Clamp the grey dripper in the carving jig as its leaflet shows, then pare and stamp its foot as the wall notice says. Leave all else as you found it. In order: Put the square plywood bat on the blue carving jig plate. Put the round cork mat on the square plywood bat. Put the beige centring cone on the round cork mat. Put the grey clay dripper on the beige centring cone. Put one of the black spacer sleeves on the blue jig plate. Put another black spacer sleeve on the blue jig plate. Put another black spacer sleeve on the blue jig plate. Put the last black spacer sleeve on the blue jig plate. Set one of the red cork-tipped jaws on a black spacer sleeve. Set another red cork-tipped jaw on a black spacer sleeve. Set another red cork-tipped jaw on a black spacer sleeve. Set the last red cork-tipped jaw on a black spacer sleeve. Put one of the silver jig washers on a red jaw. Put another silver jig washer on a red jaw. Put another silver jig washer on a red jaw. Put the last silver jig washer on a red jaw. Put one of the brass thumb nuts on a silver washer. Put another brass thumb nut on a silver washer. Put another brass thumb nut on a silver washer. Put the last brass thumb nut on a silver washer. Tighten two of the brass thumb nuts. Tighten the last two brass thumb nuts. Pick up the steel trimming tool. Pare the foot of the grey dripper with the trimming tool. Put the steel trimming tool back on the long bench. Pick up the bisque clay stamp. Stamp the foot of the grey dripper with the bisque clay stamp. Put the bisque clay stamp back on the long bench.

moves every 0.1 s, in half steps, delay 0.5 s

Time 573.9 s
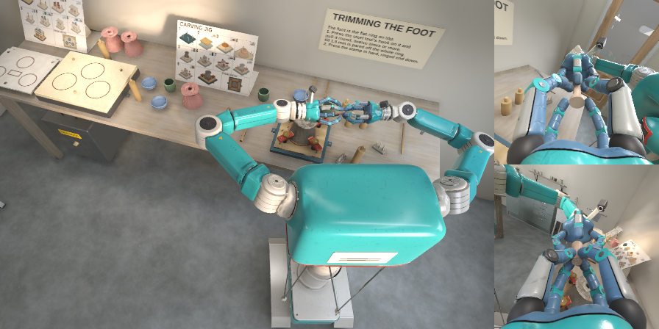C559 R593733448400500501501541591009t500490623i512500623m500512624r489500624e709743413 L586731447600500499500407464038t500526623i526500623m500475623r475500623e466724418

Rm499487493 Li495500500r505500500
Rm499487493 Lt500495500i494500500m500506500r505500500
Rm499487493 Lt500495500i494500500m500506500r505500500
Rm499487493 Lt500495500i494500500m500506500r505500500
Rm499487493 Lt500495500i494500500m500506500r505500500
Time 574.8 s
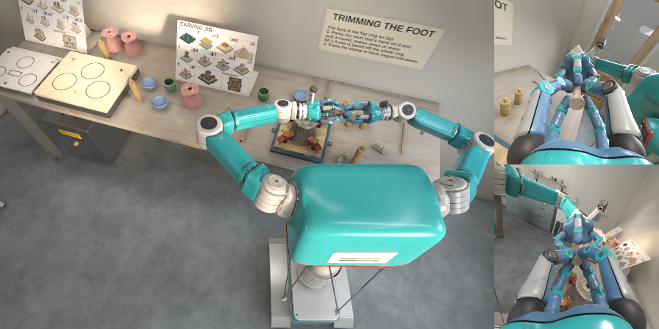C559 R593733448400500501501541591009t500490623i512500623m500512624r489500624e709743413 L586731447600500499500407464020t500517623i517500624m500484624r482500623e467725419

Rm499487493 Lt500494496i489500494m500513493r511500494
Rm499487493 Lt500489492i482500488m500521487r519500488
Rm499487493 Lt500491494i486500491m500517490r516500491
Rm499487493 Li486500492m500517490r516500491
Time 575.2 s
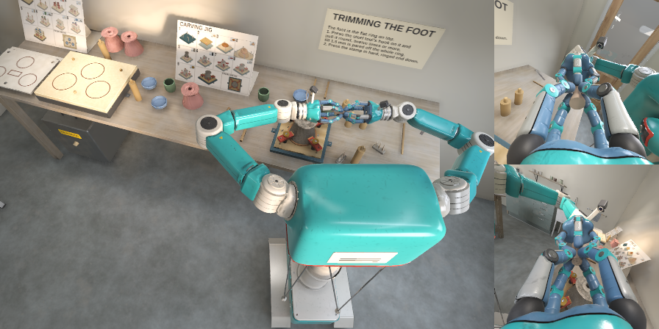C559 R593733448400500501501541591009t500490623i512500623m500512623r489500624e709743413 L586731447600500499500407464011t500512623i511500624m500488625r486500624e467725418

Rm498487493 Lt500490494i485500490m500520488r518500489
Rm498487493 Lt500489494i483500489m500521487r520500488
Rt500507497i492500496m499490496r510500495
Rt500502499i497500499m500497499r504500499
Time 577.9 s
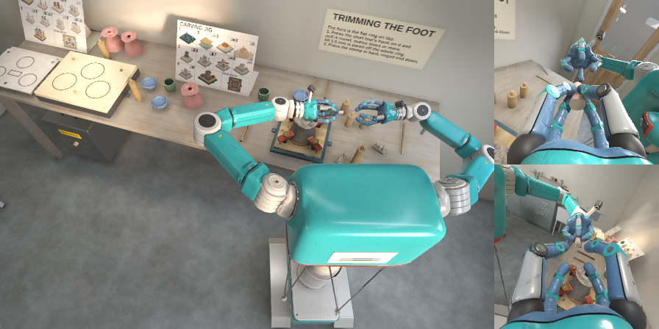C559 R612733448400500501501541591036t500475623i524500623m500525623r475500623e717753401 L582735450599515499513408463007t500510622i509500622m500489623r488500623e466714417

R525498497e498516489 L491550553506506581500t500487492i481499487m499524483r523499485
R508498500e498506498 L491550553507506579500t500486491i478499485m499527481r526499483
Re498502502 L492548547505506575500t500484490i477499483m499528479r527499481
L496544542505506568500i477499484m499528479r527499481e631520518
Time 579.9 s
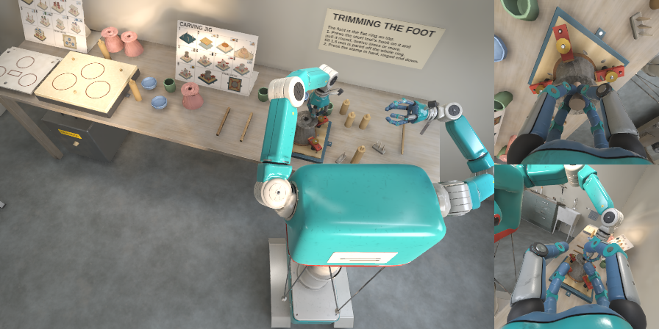C559 R636733448400500501501541591036t500475623i524500623m500525623r475500623e721760388 L575771478500600500586500450007t500510622i509500622m500489623r488500622e531688429

L499534496t500483488i474500480
Lt500482488i473500479m500531477r529500479
Lm500531476r530500479
Lt500482488i472500478m500532475r531500478
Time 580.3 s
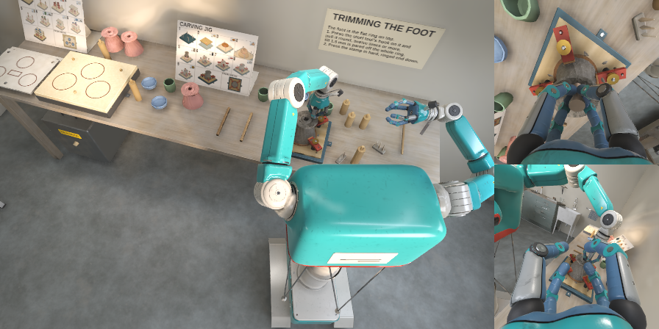C559 R636733447400500501501541591036t500475623i524500623m500525623r475500623e721760388 L576772478500600501586500450007t500509621i508500622m500489623r488500622e531689429

Lt500481487i472500477r531500477
R497498504t500499500i501500500m500501500r499500500 L499530496
R487498504 L499512496496500499500
R477500503 L497490493497500495500
R473498503502500498500 L496456481497500477500
R470496498 L497424467499498455500
R458496494504500501500 L495420456500496439500t500483489i474500481m500530478r529500480
R448498496 L493434452498496430500t500481487i472500478m500532475r531500477e352490476
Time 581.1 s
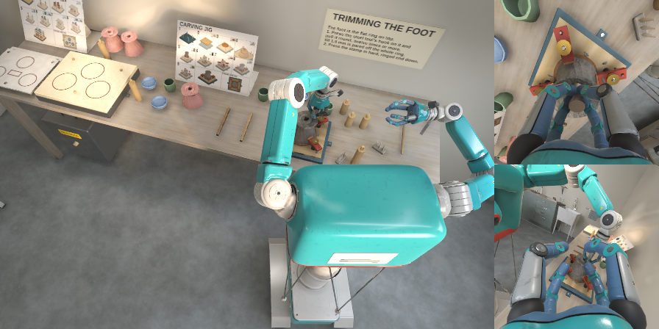C559 R635733447400500501501541591037t500475623i525500623m500525623r475500624e721760388 L576772478500600501587500450006t500509621i508500621m500489622r488500622e531689429

R445498499504500501500 L495444452497498426500e350522476
R445498499 L496448450497498424500e354550475
R445496497504500499500 L496450448495498424500t500482487e363576472
R445496499 L496450450495498425500
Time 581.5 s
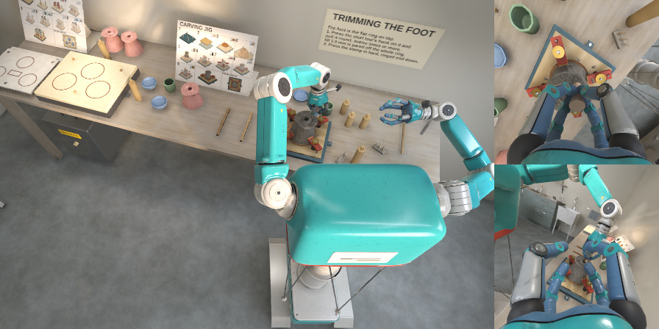C559 R628733448400500501501539592038t500474623i525500623m500526623r474500624e719761392 L576760472529596500584475451006t500509621i508500621m500489623r488500622e512681426

R447498500504500501500 L498452451497498426500
R449498498 L502452451497498426500t500482488i473500479m500531476r530500478
R458498498502500500500 L511456453496500430500e445632481
R470498498 L522460460496500440500e475626491
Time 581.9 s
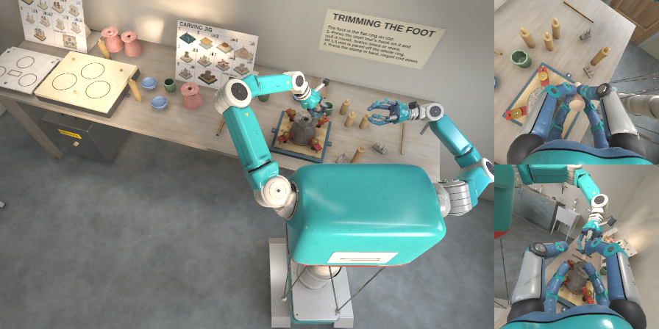C559 R616733448400500501501537593038t500474623i525500623m500526623r474500624e714761399 L576748462575566499558433454006t500509621i508500621m500489623r488500622e481690420

R478498500502500500500 L534474472498500461500e499594504
R478496498 L538486485500500480500t500484490i476500482m500528480r527500481e519556516
R486498497 L528494493500502492500t500487492i478500485m500526483r525500484e517520516
Lt500488493i481500487m500523485r522500486e511510508
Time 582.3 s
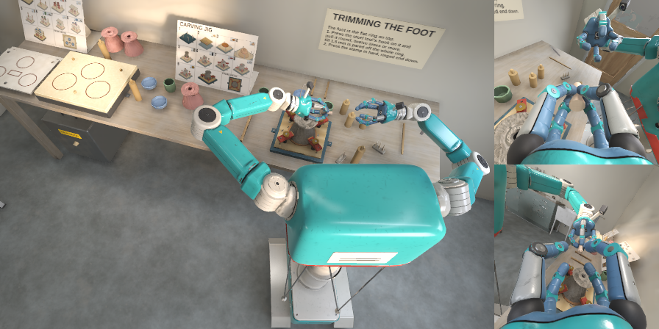C559 R606733448400500501501535594038t500474623i525500623m500526623r474500624e710761404 L576738453597525500522413456006t500509621i508500621m500489623r488500622e466709416

hold
R500498498
R498500500
R487502505500500498500 Lt500488493i481500487m500523485
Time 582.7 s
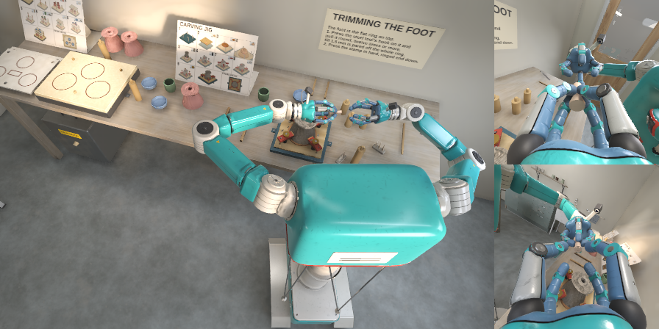C559 R600733448400500501501534594038t500474623i525500623m500526623r474500624e707760407 L583733448600500500500410457006t500509621i508500621m500489623r488500622e464728416

R474504509501502496500 Lr522500487
R468502506 Lm500522486r521500487
R469500502 Li481500488
R469498500
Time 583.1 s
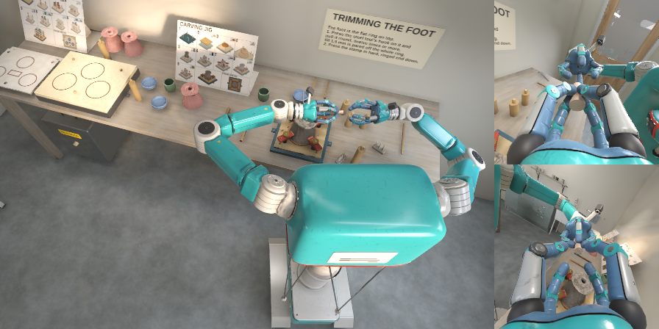C559 R600733448400500501501534594038t500474623i525500623m500526623r474500624e707760407 L583733448600500499499410457007t500510621i508500622m500489623r488500622e465729417

R472498498
R482498498
hold
hold
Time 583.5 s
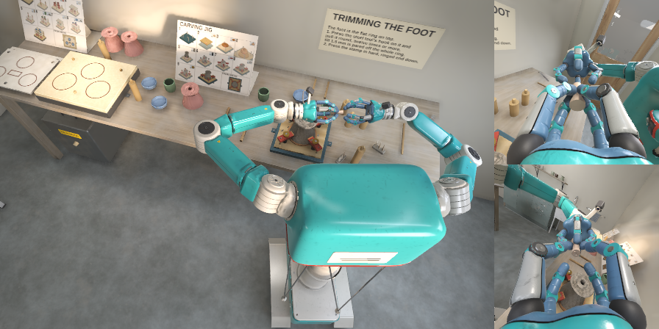C559 R594734450400501502502534594038t500474623i525500623m500526623r474500624e703759411 L583733449600500499499409457007t500510621i508500622m500489623r487500622e465729417

hold
hold
Rt500504500i495500500m500495500r505500500
Rt500505500i494500500r506500500 Lt500489493i482500488
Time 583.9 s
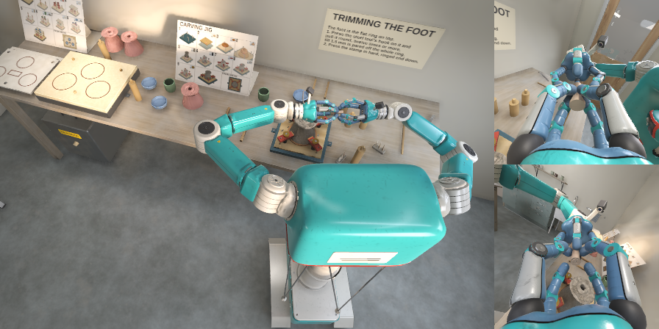C559 R590734450400502502502534594038t500474623i525500623m500526623r474500624e701759414 L583733449600500499499410457007t500510621i508500622m500489623r487500622e465729417

Rt500505500m500494500
Rt500505500i494500500m500494500r506500500
Rt500505500i494500500m500494500r506500500
Rt500505500i494500500m500494500r506500500
Rt500505500i494500500m500494500r506500500
Rt500505500i494500499m500494499r506500499
Rt500505500i494500499m500494499r507500499
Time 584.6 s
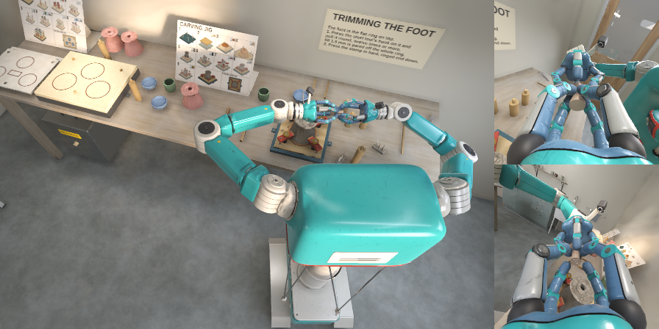C559 R590734450400502502502534594030t500479623i521500624m500522623r479500624e701758414 L583733449600500499499410457007t500510621i508500622m500489623r487500622e465729417

Rt500505500m500495499r502500499
Rt500503498i495500497m500495497r506500497
Rt500506496i489500494m500489494r513500493
Rt500507495i488500493m500488493r514500492
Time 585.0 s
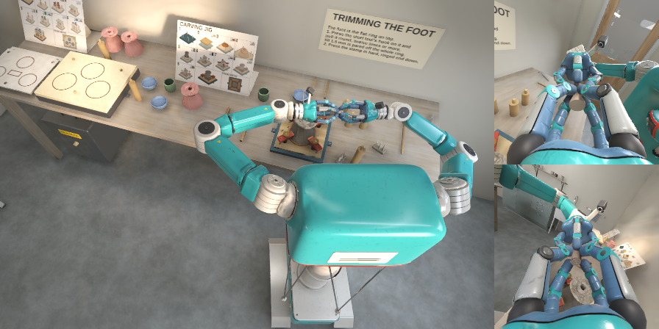C559 R590734450400502502502534594018t500484623i515500624m500516624r485500624e701758414 L583733449600500499499409457007t500510621i508500622m500489623r487500622e465729417

Ri489500494
Rr513500493
hold
hold
Lt500494497i490500494m500512494r512500494
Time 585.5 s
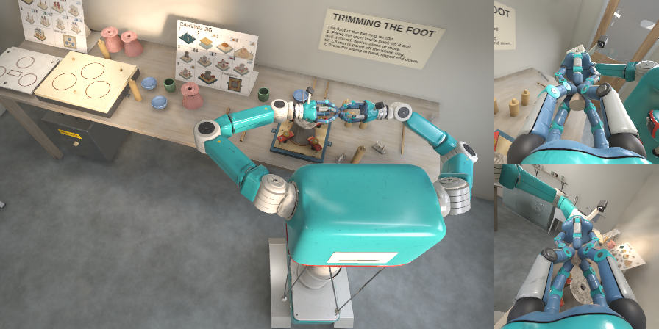C559 R590734450400502502502534594010t500488623i511500623m500512623r487500623e701759414 L583733449600500499499409457007t500510621i508500622m500489623r487500622e465729417

Lt500499500i499500500m500501500r501500500
Lt500502500i501500500m500499500r499500500
Lt500503500i503500500m500497500r497500500
Lt500504499i503500499m500497499r497500499
Lt500509500i510500500m500490499r492500499
Lt500510501i513500501m500489500r491500500
Lt500509501
Lt500505501
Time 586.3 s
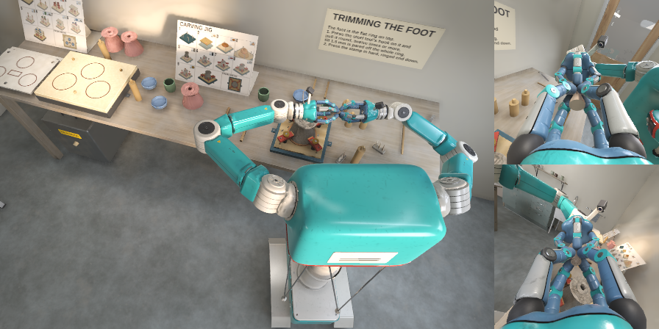C559 R590734450400502502502534594010t500488622i510500623m500511623r487500623e701758414 L583733449600500499499410457011t500511622i510500623m500487624r486500623e465729417

hold
hold
Lt500501500i501500500
L488498498
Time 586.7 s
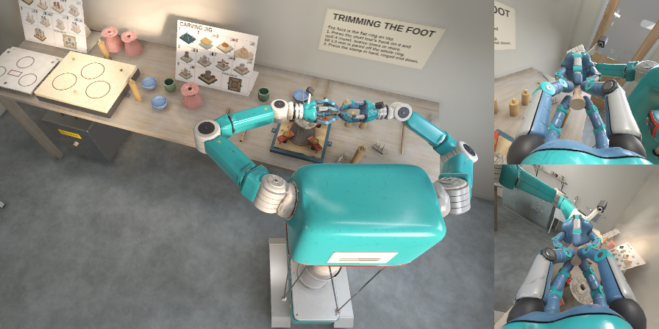C559 R590734450400502502502534594010t500488622i510500623m500511623r487500623e701758414 L583733449600500499499409457025t500519622i517500622m500481623r480500622e465729417

L465498499
R511498496499500496500 L438500496494498509500
R534502495498500491500 L416504491483498523500
R562512488493500474500 L403508487472498539500
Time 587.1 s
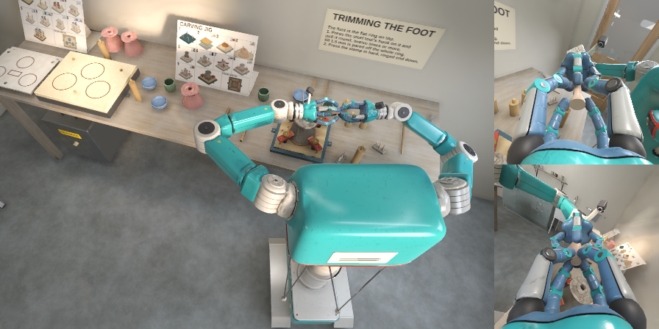C559 R590734450400502502502534594010t500488622i510500623m500511623r487500623e701758414 L583733449600500499499409457035t500524623i524500623m500475623r476500623e465729417

R583528482486502450500e577406471 L397514483461492551500
R598536477481506433500e578374467 L394518481458486559500
R605542474478508426500e562376464 L392518478457482561500
R608544473479512424500t500508496i487500493m500487493r515500493 L394518481457476563500
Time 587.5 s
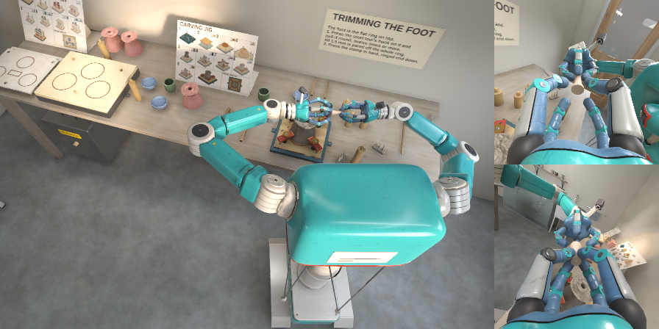C559 R593735450400505502503535594010t500488622i510500623m500511623r487500623e704757412 L571734448600508500507408463036t500525623i525500623m500475623r476500623e457722409

R607544475479514422500t500509495i485500491m500485492r516500491 L395520483461472563500e496450450
R607544475483518421500r517500491 L397520483465468562500e496462458
R607546475485520422500m500485491r517500490 L398520481469464563500e497474467
R603550476489520424500 L398522481473460562500e497484473
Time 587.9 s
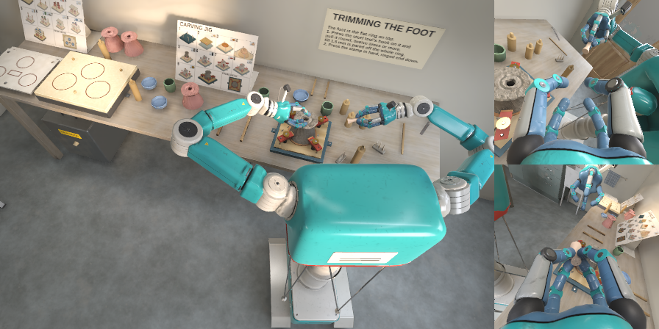C559 R613743445412547502523541588010t500488622i510500623m500511623r487500623e719735405 L549739444589546500546412492036t500525623i525500623m500475624r476500623e452700394

R594556478491518431500 L400522482477458563500
R579568481495516442500 L404522483484456560500
R560578484497514454500t500508496i487500493m499488493r514500492 L410520482489458557500
R537586487498508471500t500506497i490500495m499490495r512500494 L424516485492464549500
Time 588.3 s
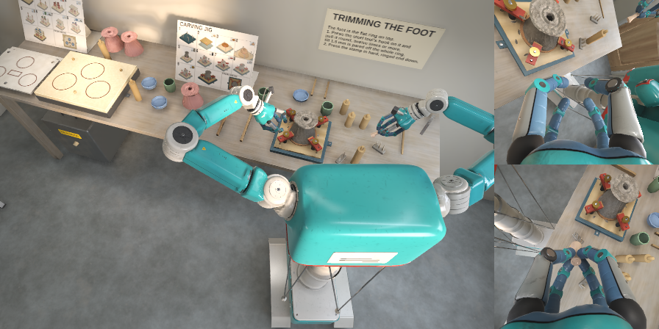C559 R637754440451587501555530578009t500488622i510500622m500511623r488500623e723717399 L526745441559581500578444527036t500525623i525500623m500475624r476500623e450692384

R518588493499504485500 L443512489497474536500
R507588497 L465506493500484522500
R500586498500500498500 L485502495500492510500
R500576498
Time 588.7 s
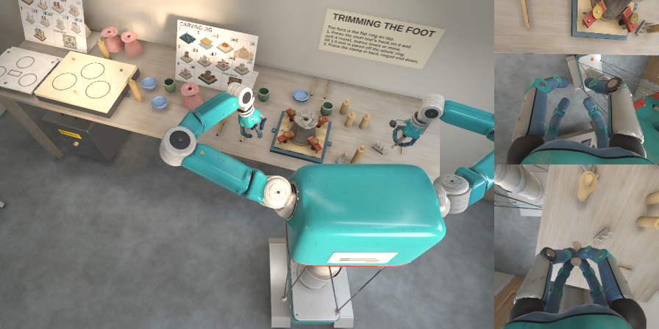C559 R656769436493600500572505569009t500488622i510500622m500511622r488500623e723716400 L504751437519598500580485558036t500525623i525500623m500475624r476500623e449691380

R498562498
R498540500
R500516500
hold
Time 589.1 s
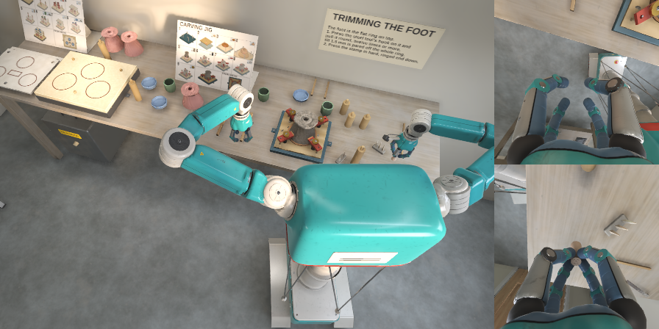C559 R659786435500600500574500567010t500488623i510500623m500511623r488500623e722723402 L495753435501600500573499569036t500525623i525500623m500475624r476500623e449691379

R500496498
L500496500
R498506500
R498520500
